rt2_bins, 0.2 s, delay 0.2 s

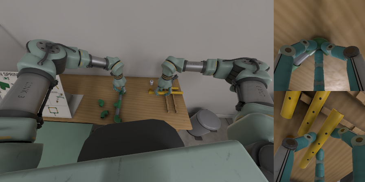R 469 -235 63, -2 0 -100, -98 18 1, 36, tips 0 -15 149, 28 16 148, -27 16 147. L 540 57 38, 1 0 -100, 91 -42 0, 11, tips 0 13 146, 15 -6 146, -9 -6 146. Base. Head -7 53. Camera 97 -11 601, 60 -7 -80, -12 -99 0

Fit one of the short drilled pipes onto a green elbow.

0 140 161 124 129 127 129 218 128 128 128 128 128 128 128 128 128 128 128 128 128 128 128 255 128 128 128 128 128 128 128 128 128 128 128 128 128 128
